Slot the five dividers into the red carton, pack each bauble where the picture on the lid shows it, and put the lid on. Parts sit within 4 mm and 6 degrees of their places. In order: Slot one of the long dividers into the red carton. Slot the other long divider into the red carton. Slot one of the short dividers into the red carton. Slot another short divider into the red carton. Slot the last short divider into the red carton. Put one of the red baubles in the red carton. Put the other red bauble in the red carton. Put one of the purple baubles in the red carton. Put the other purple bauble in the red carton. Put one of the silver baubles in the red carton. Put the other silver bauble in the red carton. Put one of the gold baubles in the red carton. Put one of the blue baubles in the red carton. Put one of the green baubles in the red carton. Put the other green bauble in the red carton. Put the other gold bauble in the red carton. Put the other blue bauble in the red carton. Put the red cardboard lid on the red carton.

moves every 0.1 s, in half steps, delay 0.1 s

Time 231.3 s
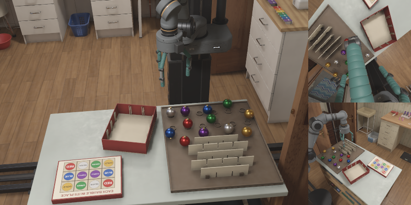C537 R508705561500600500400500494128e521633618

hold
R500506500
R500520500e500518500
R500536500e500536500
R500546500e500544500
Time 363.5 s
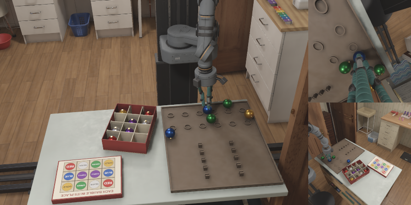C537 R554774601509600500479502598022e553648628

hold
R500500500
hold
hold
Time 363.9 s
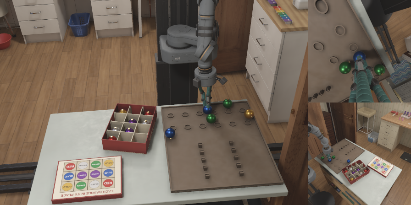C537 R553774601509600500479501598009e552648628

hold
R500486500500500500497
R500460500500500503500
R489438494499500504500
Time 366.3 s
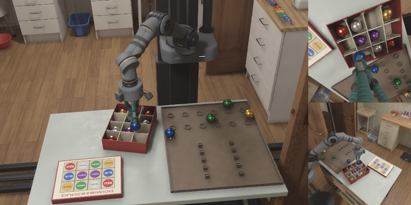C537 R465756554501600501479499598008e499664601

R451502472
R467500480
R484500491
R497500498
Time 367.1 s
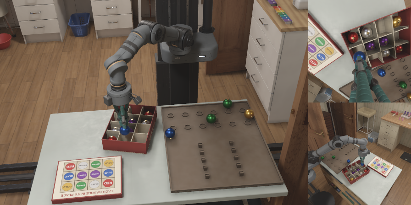C537 R456756549501600500479500598008e489672596

R500550497
R501558498
R500556500
R499546502
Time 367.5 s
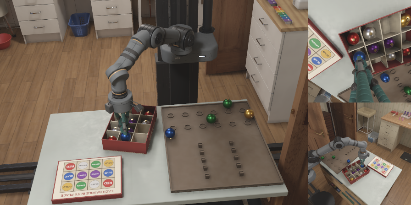C537 R456768549500600500479500598008e489677595

R500536500
R500526500
R500516500
R500506500
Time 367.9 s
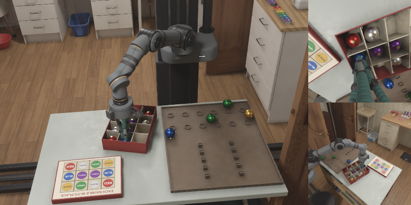C537 R456774549500600500479500598008e488679594

hold
hold
hold
R500500500502500501513
hold
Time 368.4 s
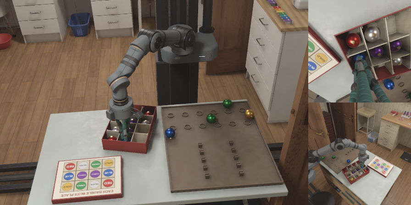C537 R456774549500600500479500598008e488680594

hold
hold
R500496500
R500474500
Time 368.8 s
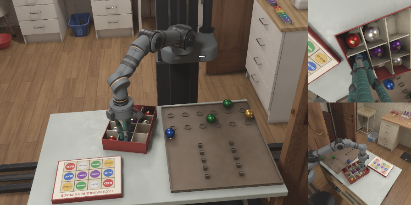C537 R456774549500600500479500598022e489680593

R508450503
R534448518
R565460534
R586478543
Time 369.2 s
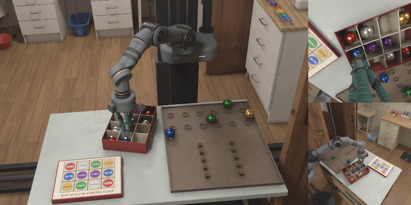C537 R460765551500600500479500598022e492674596

R595490547e579456532
R598496549
R600496551
R597498551503500500500
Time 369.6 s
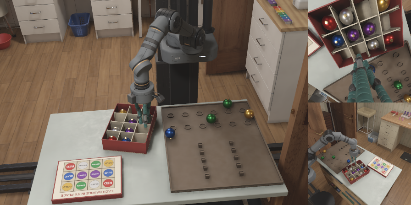C537 R481763561499600499479501598022e508662604

R597502551
R598502549504500498500
R598502549
R596502548503500500500
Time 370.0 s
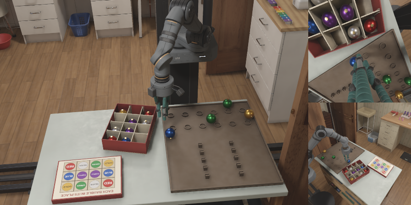C537 R502763572500600500479500598022e523655612

R597502551
R597500551503500500500
R598500549
R596502548503500500500
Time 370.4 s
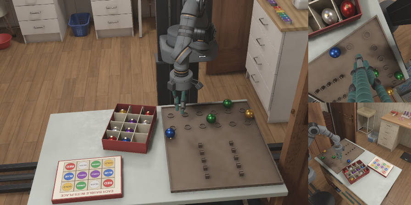C537 R523763583499600501479499598022e537649620

R596502548
R598502549503500500500
R597500551
R597502551
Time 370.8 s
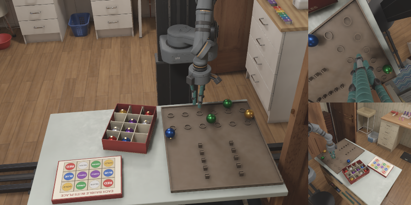C537 R544764593499600502479498598022e551646629

R598502549
R595506547
R590508546503500500500
R581510542
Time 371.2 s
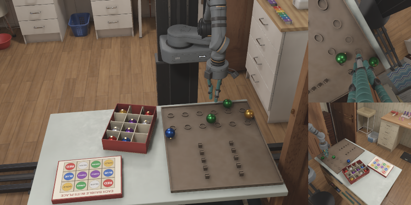C537 R567765605499600502479497598022e565645639

R571510536
R557510531
R543508523
R524504511
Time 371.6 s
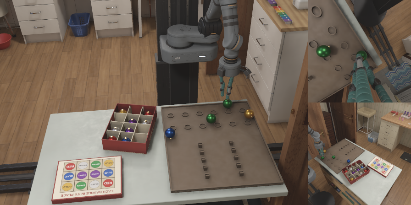C537 R579767611499600503479497598022e572645642

hold
R500500500
hold
R500502500
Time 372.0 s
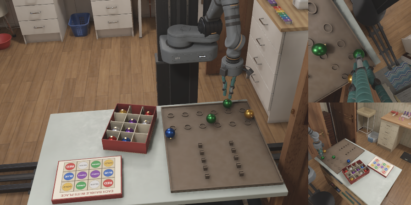C537 R581767612499600503479497598022e573646643

R500514500497500498500
R499528502494500498500
R499530502
R502524501498500499500
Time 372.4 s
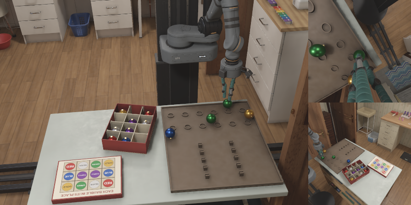C537 R581772612500600501479499598022e574647641

R500514500
hold
hold
hold
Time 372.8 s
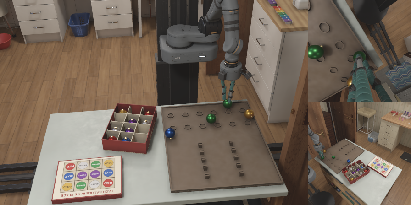C537 R581774612501600501479500598022e574648640

R500500500500500500486
hold
hold
hold
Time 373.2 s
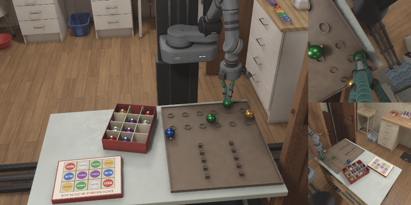C537 R581774612501600500479500598009e574648640

R500496500
R500474500
R496448499
R478430496
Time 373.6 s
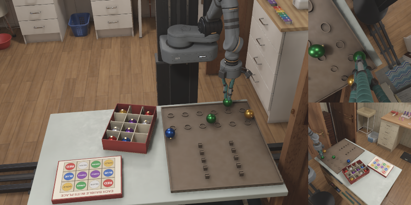C537 R581770612501600500479500598009e573647641

R454426490
R425444483
R404464477
R393480476502500501500
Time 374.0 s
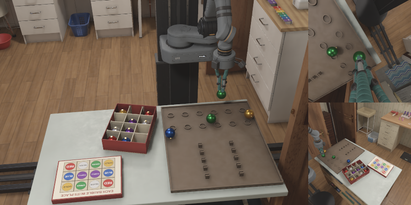C537 R569756610501600500479500598009e566640650

R390486476e457500487
R391492478
R393498479
R391502475
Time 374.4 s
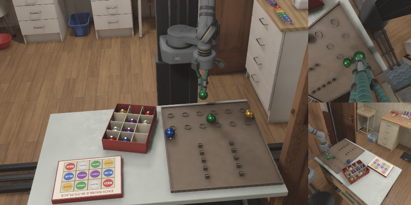C537 R546754605501600500479500598009e556639647

R389504474
R390502476
R391502478
R393502476
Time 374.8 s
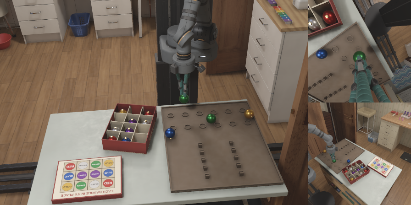C537 R522754600501600501479500598009e544641639

R393504476499500502500
R393502476
R391502478
R393502476
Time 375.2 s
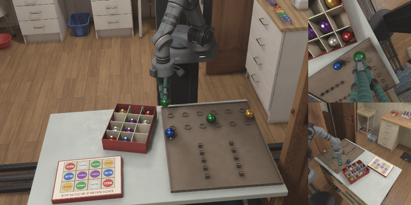C537 R499755595501600500479500598009e529643631

R393502476
R393502476
R391502478
R394502477
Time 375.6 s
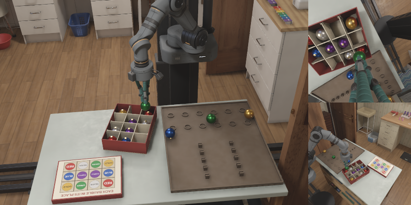C537 R476755590501600501479500598009e513648624

R399502478
R410502479
R421502482
R435502486
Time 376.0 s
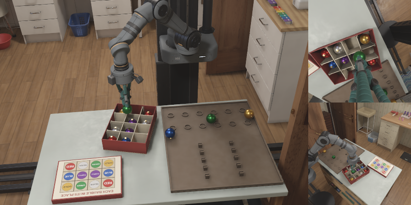C537 R455756585501600501479499598009e497654618

R450502490
R472500494
hold
hold
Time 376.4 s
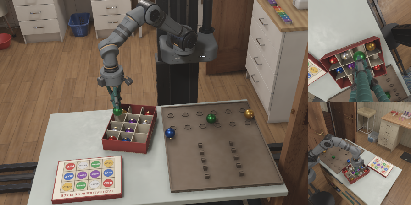C537 R446756584501600500479500598009e488658616

R503500500499500502500
R500500500
hold
R500502500
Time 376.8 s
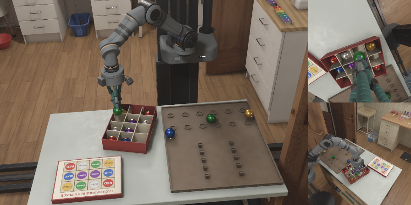C537 R446756584500600500479500598009e489658616

R502520501
R502542501
R502554501e496532489
R502558501e496534489
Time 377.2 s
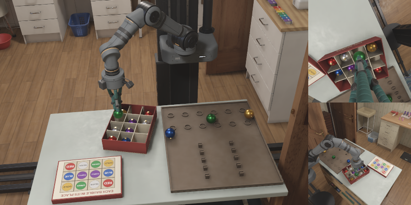C537 R446762584500600500479500598009e488659616

R502550501e490526490
R500542500
R497530500
R500522500
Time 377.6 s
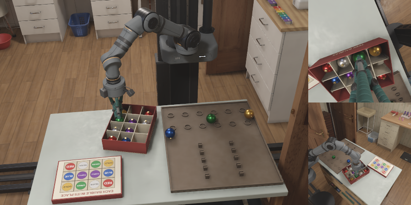C537 R446772584500600500479500598009e486666613

R500510500
hold
hold
hold
R500500500500500500513
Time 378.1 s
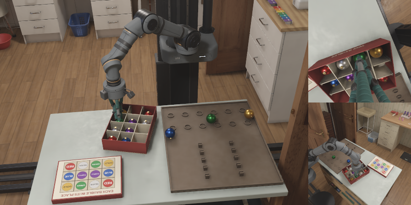C537 R446774584500600500479500598009e485667613

hold
hold
hold
hold
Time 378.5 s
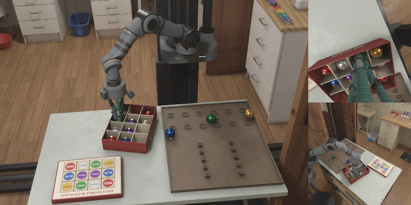C537 R446774584500600500479500598022e485667613

hold
R501486498
R503462500
R519450502500502500500
R550454503497504500500
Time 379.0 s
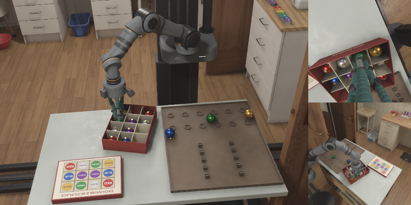C537 R446771584500600500479500598022e486665614

R580468503496506499500
R599482502496508499500
R603494503496510499500
R605498504494510498500
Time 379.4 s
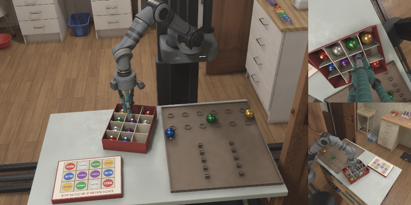C537 R461763584500600496483503599022e499657618

R605500504494508498500
R605500504494508498500
R606502503494508498500
R606502503494508498500
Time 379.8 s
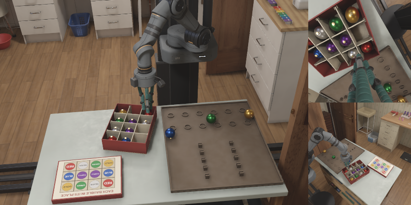C537 R487763585500600491491509599022e519650624

R605502504496510499500
R605502504496510499500
R605502504493508500500
R605502504493508500500
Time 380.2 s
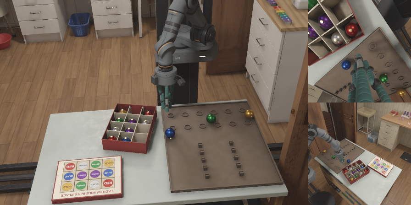C537 R506764586499599487497513599022e531647628

R605502504494508498500
R606504503494508498500
R603506503494508498500
R600510503494508498500
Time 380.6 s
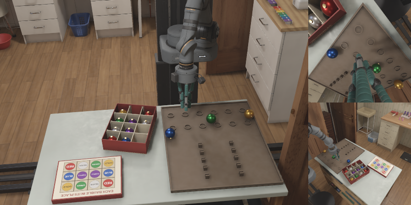C537 R529764586499598482503518598022e545645633

R590516503496508499500
R580518503496508499500
R567516501496506499500
R554514501496504499500
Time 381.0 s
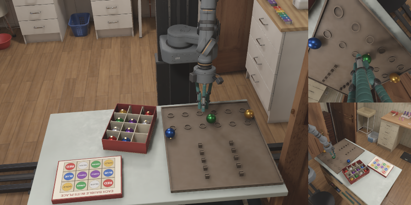C537 R549767587498598478509522597022e556646635

R536508499
R517504501498502499500
hold
hold
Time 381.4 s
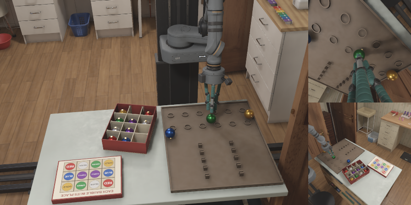C537 R557769587497597476511524596022e561648636

hold
R500500500500500500529
hold
hold
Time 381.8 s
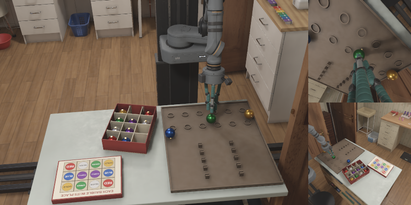C537 R557769587498597476511524596022e561648636

hold
hold
hold
hold
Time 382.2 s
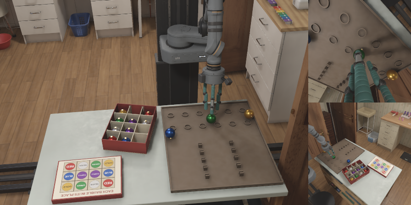C537 R557769587498597476511524596051e561648636

hold
R500508497500500503500
R499524494502500507500
R499538492502502507500
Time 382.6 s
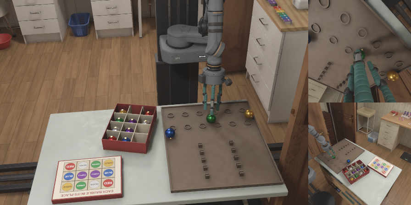C537 R557772587495597477511524597051e562650635

R498544489
R497540490499500502500
R496532492
R498522489
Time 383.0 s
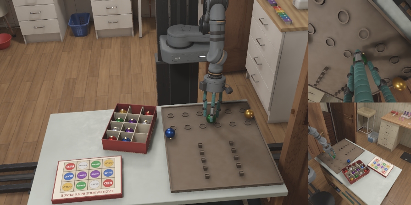C537 R556780585494597477511523597051e563656631

R496510482498500496500
R493502472498500493500
R493500467499498492500
R494500465499498492500
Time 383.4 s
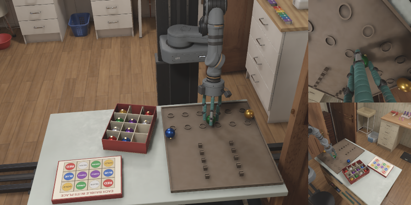C537 R556781580497597476512524596051e561657626

R497500468500498493500
R502502471500500493500
R504502475500500493500
R503500480
